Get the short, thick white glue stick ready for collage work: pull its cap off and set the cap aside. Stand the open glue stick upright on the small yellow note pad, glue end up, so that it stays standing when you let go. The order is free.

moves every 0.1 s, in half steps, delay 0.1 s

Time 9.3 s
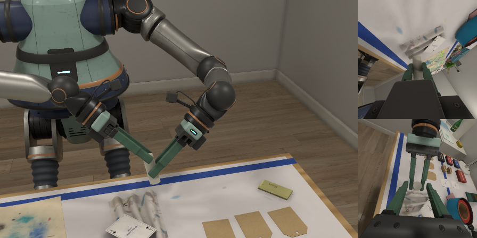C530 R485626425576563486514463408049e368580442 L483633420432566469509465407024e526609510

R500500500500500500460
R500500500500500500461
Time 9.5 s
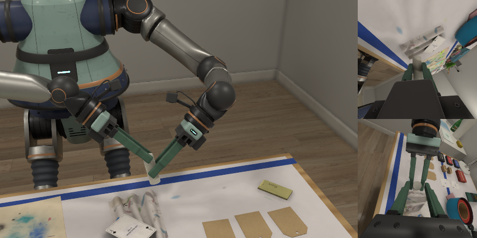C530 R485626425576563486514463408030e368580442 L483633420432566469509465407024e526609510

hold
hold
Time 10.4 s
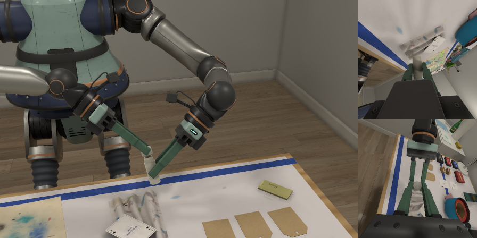C530 R484621427576563486514463408024e366577442 L483633420432566469509465407024e526609510

R498490503
R500498500
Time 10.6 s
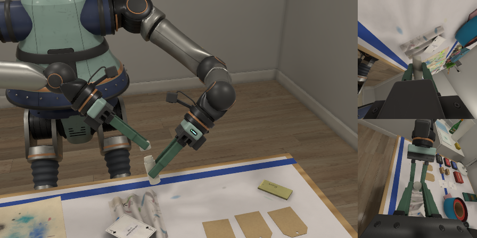C530 R483619428576563486514463408024e366576442 L483633420432566469509465407024e526609510

hold
hold
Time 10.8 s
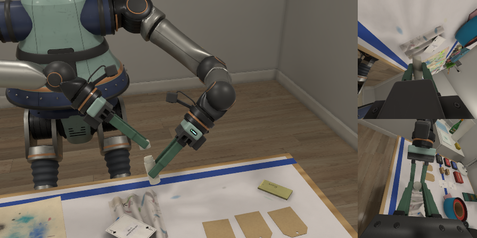C530 R483619428576563486514463408024e366576442 L483633420432566469509465407024e526609510

R510502504504502500500 L518500502502496501500
R521504508510506504500 L543500503502492504500
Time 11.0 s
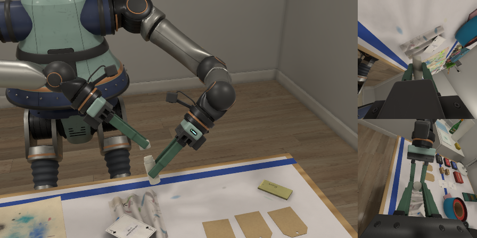C530 R483619428576563486514463408024e367576442 L483633420432566469509465407024e526609510

R533514511516512508500 L574502507503486507500
R539526510523516512500 L596502509505480508500
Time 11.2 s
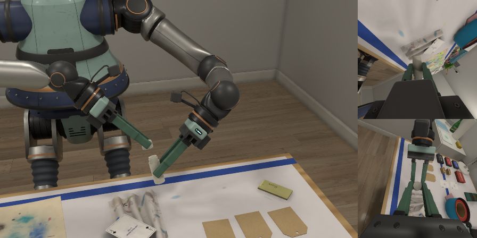C530 R486620429574565487512468406024e372576443 L489633421432565467513466407024e528608513

R537542512525516513500 L605502510505478508500
R531556510523516512500 L606504508505476508500
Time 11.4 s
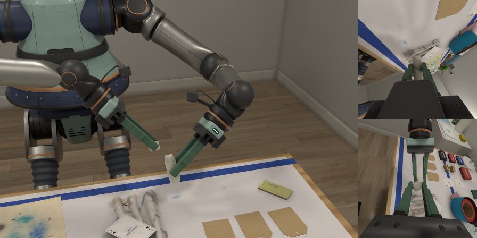C530 R491623430570570489507478403024e379577445 L500634422432563462522468408024e530607516

R525570506521516511500 L604506507506474509500
R518580505521516511500 L605506510505474510500
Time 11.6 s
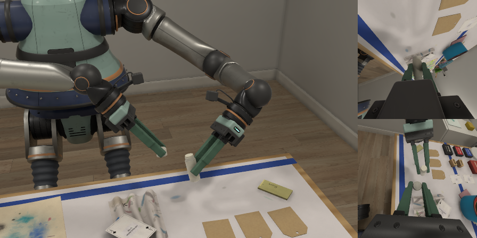C530 R494630431566575491503486401024e384581447 L511634423434562457531471410024e531606518

R512586503518514509500 L601506509505472510500
R508588503514510509500 L601508509507470511500
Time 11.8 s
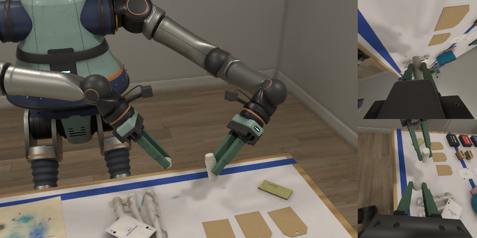C530 R496639432562578494497494400024e389585450 L523635424435560452541475413024e532605519

R503566499507506504500 L595510508507470511500
R500542500 L590514507507468511500
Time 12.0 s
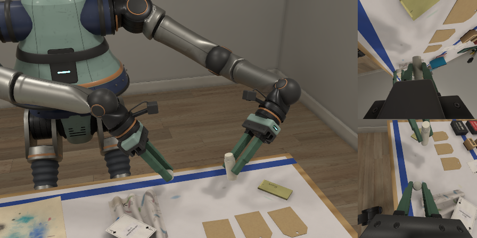C530 R496648432560580496494499400024e392589452 L533636425438558447552479417024e533603518

R500524500500500500500 L581514506507468511500
R502514501 L574514507507466511500
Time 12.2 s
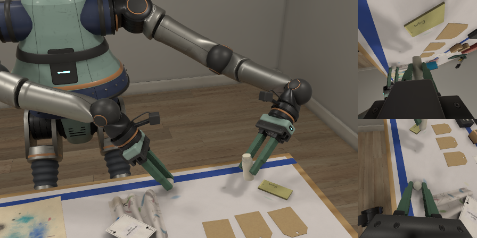C530 R496652432560580495494499400024e392591453 L542638426442556441562484423024e533602518

R500508500 L563518505509466513500
L552518504507468511500
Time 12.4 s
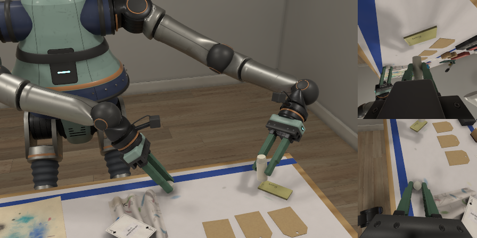C530 R496653432560580496494499400024e392591453 L550639426447555436572490432024e533602518

L537518502505470510500
L525518502504476509500
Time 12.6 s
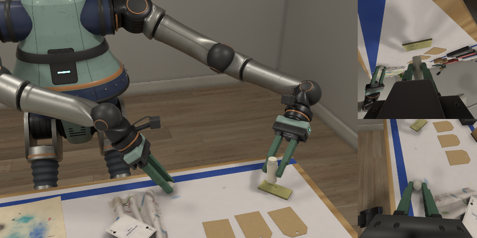C530 R496653432560580495494499400024e392591453 L555642427452555431580495440024e533603520

L516516501503484507500
L509516501
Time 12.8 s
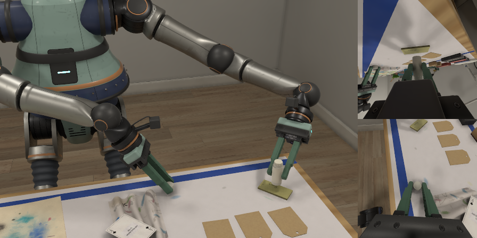C530 R496653432560580495494499400024e392591453 L558643427456554428585499447024e533604521

L504512500
L502504501500500500500
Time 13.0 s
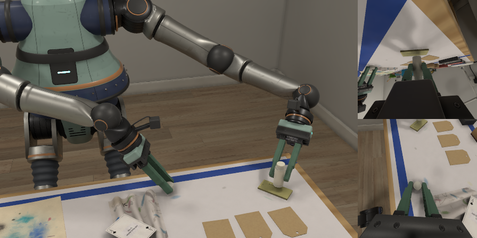C530 R496653432560580496494499400024e392591453 L558645427457554428586500448024e533604520

hold
L500500500
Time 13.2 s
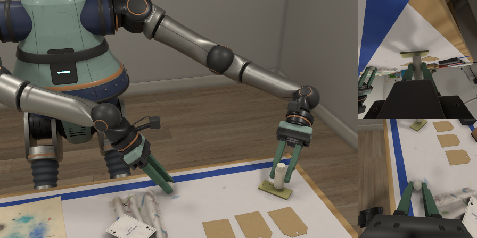C530 R496653432560580496494499400024e392591453 L558645427457554428586500448024e533604520

hold
L494500498
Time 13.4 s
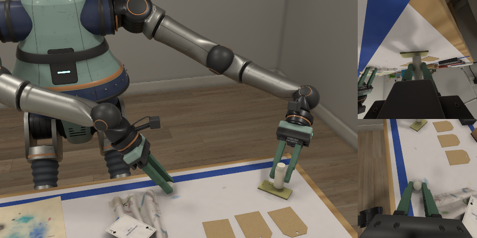C530 R496653432560580495494499400024e392591453 L558646427457554428586500448024e533604520

L490500496
R500502500 L489500498
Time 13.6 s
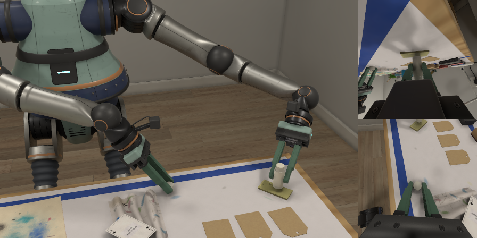C530 R496653432560580495494499400024e392591453 L557646427457554428586500449024e533605521

L492502497
R500504500 L497508501
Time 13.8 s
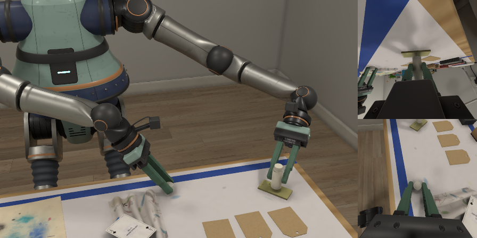C530 R496654432560580495494499400024e392592453 L556646427457554428586500449024e533605522

R500504500 L498512499
R500500500 L500498500
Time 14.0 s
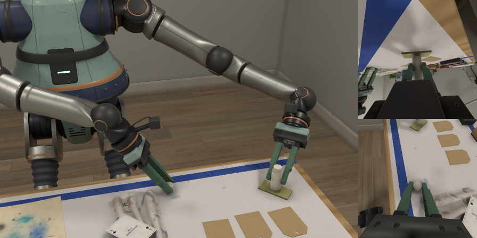C530 R496654432560580495494499400024e392592453 L556647427457554428586500449024e533606521

hold
hold
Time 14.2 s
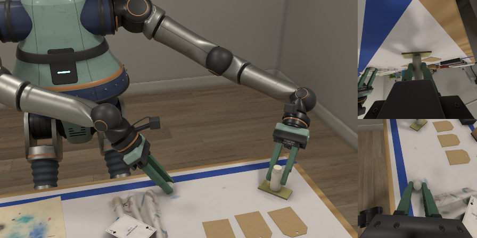C530 R496654432560580495494499400024e392592453 L556646427457554428586500449024e533605522

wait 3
R500500500500500500523
L498502499
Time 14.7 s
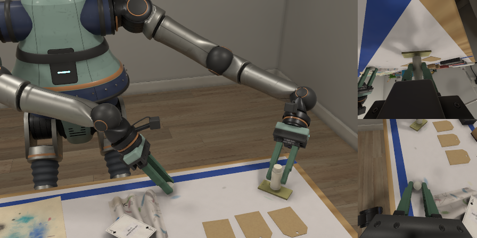C530 R496654432560580495494499400024e392592453 L556646427457554428586500449024e533605522

L498506499500498500500
L498510499
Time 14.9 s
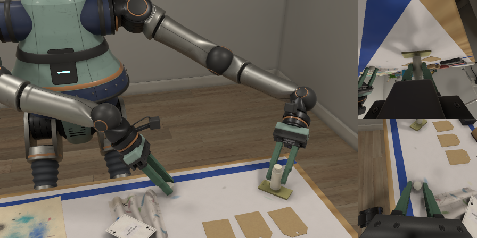C530 R496654432560580495494499400038e392592453 L556646426457554428586500449024e533606522

L500510500
L500510500
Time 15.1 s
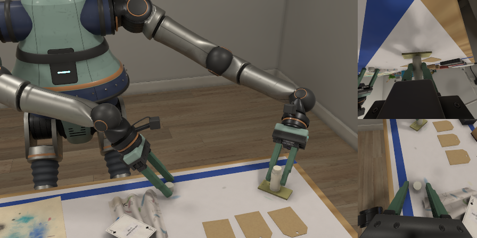C530 R496654432560580495494499400047e392592453 L556647426458554427586500449024e533606522

L500500500
hold
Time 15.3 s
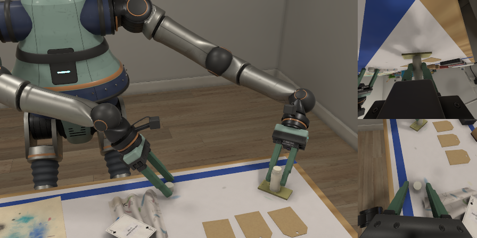C530 R496653432560580495494499400047e392592453 L556647426457554427586500449024e533606522

hold
hold
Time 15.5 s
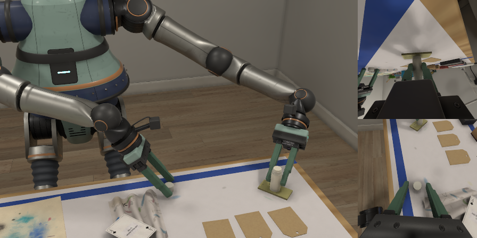C530 R496654432560580495494499400047e392592453 L556647426458554428586500449024e533606522

hold
hold
L500500500500500500527
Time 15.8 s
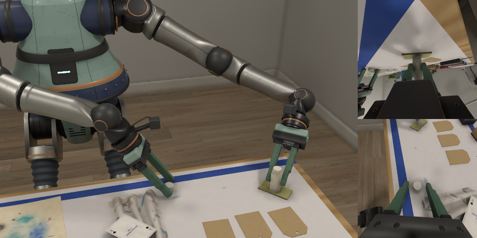C530 R496654432560580495494499400047e392592453 L556647426458554428586500449024e533606522

hold
hold
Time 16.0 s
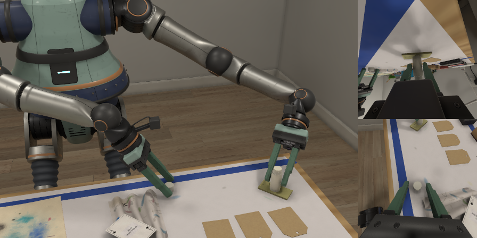C530 R496654432560580495494499400047e392592453 L556647426458554428586500449038e533606522

hold
hold
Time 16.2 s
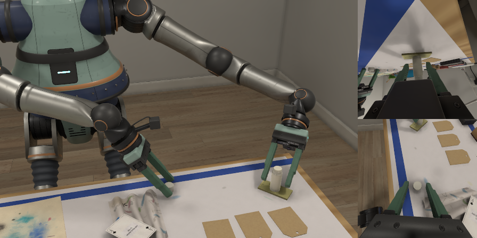C530 R496654432560580495494499400047e392592453 L556647426458554428586500449051e533606522

hold
R497496501 L502496504
R494482501 L508488514
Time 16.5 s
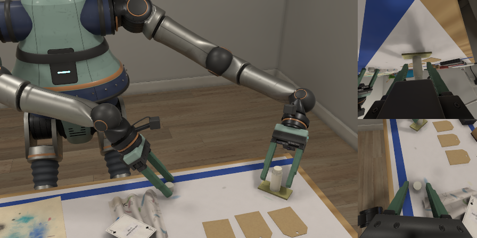C530 R496653432560580496494499400047e392591453 L556647426457554428586500449051e533606522

R487464501 L513474527
R480442502 L522458540
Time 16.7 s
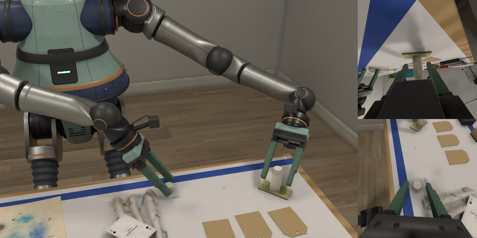C530 R495651432560580495494499400047e390589451 L557646428458554428586500449051e534605525

R476430501 L528444546
R476432504 L524440541
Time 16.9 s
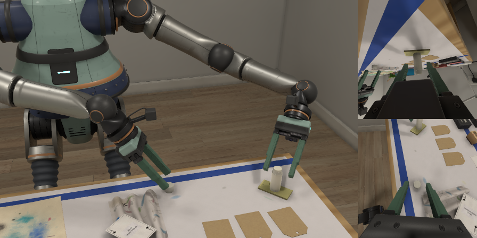C530 R493644432560580495494499400047e386585448 L560640433458554427586500450051e536603530

R479442503 L517446532
R487460501 L510462521
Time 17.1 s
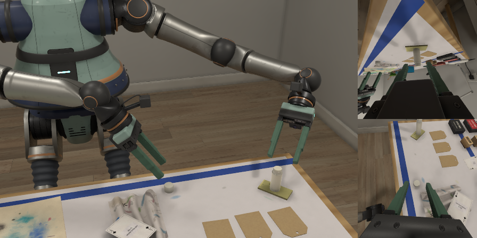C530 R490637433560580495494499400047e383581446 L563634438458554427586500450051e538600533

R493476500 L507476511
hold
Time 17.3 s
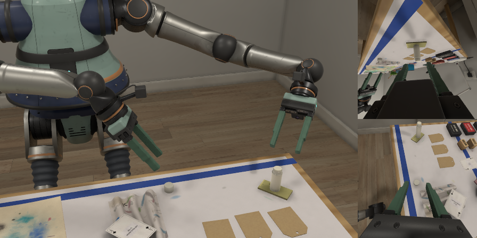C530 R489633433560580495494499400047e382579446 L564630440458555428586500450051e538599534

R500498500
hold
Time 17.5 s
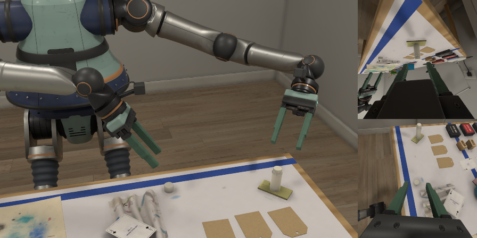C530 R489632433560580495494499400047e382579446 L564630440458555428586500450051e538599534

hold
hold
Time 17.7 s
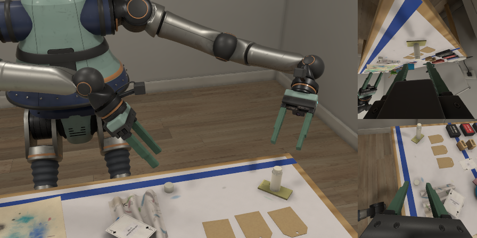C530 R489632433560580495494499400047e382579446 L564630440458554428586500450051e538599534

hold
hold
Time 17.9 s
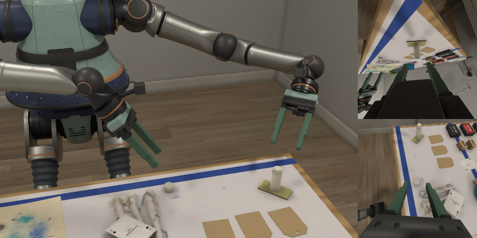C530 R489632433560580495494499400047e382579446 L564630440458554428586500450051e538599534

hold
hold
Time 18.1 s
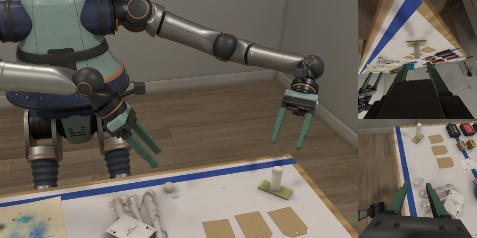C530 R489632433560580495494499400047e382579446 L564630440458554428586500450051e538599534

hold
hold
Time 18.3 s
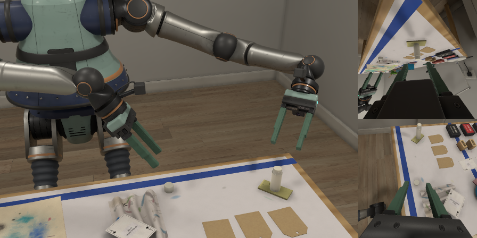C530 R489632433560580495494499400047e382579446 L564630440458554428586500450051e538599534

done
